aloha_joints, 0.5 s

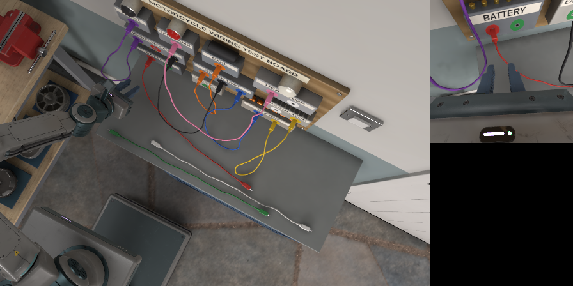R joints -69 48 -60 123 146 16 -100, 608 124 134, 73 -12 -67, -16 -99 1, 23. Torso joints 615. Base. Camera 398 -256 1335, 14 7 -99, 45 -89 0
[-1.199, 0.830, -1.045, 2.151, 2.547, 0.272, -1.752, 0.21, 0.615, 0.000, 0.000, 0.000]

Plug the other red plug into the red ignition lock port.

[-1.518, 0.856, -1.183, 2.360, 2.488, -0.008, -1.279, 0.21, 0.615, 0.000, 0.000, 0.000]
